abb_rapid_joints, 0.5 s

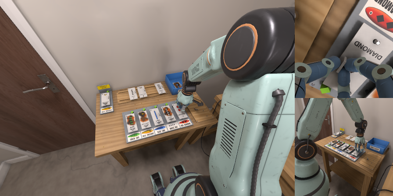R joints 17 17 117 -2 36 -107, 380 -142 34, -2 -6 -100, -2 100 -6, 7, tips 0 -14 147, 8 5 146, -9 5 146. Torso joints 240. Base. Head -16 50. Camera 49 189 621, 62 -18 -77, -28 -96 0
MoveAbsJ [17.4,17.2,117.2,-1.5,36.3,-107.2], vmax, fine, tool0;
g_MoveTo 6.5;
Set_thumb [0.0,-14.5,147.4];
Set_index [7.8,5.2,146.0];
Set_middle [-8.6,4.9,146.2];
Set_torso [239.9];
Set_base [0.0,0.0,0.0];
Set_head [-16.0,50.0];

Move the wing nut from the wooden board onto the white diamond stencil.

MoveAbsJ [18.7,15.2,116.6,1.8,39.1,-111.0], vmax, fine, tool0;
g_MoveTo 36.4;
Set_thumb [0.0,-26.0,146.3];
Set_index [22.7,13.6,146.1];
Set_middle [-22.3,13.4,146.2];
Set_base [-0.1,0.1,0.0];
Set_head [-16.1,49.9];
